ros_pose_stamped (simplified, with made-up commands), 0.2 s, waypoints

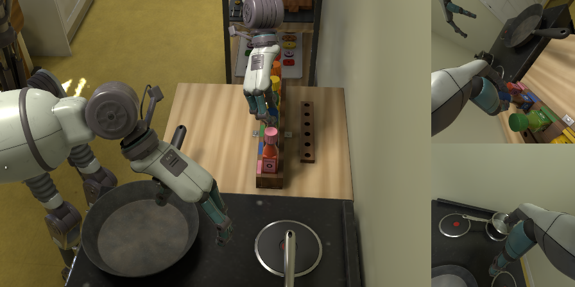R 804 -244 325, 0 0 -100, 100 0 0, 119, tips 21 -14 152, 30 130 154, 6 130 155. L 711 209 185, 32 7 -94, -23 97 0, 22, tips 21 -35 153, 33 -74 154, 8 -80 154. Base. Camera 1191 -673 1084, -42 56 -71, 83 55 -5
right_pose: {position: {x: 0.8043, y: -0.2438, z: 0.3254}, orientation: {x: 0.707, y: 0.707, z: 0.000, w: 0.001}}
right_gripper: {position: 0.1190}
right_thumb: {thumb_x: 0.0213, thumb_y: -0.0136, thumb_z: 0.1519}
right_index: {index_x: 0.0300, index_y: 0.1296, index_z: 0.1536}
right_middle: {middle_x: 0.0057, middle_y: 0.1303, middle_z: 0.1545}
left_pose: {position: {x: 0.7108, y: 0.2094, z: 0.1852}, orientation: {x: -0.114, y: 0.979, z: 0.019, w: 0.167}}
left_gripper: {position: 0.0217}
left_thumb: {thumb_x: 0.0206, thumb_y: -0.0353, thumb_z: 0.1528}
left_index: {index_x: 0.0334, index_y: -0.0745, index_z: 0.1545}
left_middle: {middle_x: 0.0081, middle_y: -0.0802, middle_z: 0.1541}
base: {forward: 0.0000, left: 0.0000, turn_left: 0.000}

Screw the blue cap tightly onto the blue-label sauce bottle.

right_pose: {position: {x: 0.8050, y: -0.2446, z: 0.3245}, orientation: {x: 0.707, y: 0.707, z: 0.000, w: 0.000}}
right_index: {index_x: 0.0300, index_y: 0.1295, index_z: 0.1536}
right_middle: {middle_x: 0.0057, middle_y: 0.1302, middle_z: 0.1545}
left_pose: {position: {x: 0.7108, y: 0.2097, z: 0.1823}, orientation: {x: -0.052, y: 0.984, z: 0.008, w: 0.168}}
left_gripper: {position: 0.0068}
left_thumb: {thumb_x: 0.0228, thumb_y: -0.0512, thumb_z: 0.1487}
left_index: {index_x: 0.0323, index_y: -0.0682, index_z: 0.1525}
left_middle: {middle_x: 0.0081, middle_y: -0.0723, middle_z: 0.1512}
base: {forward: 0.0001, left: -0.0001, turn_left: 0.000}
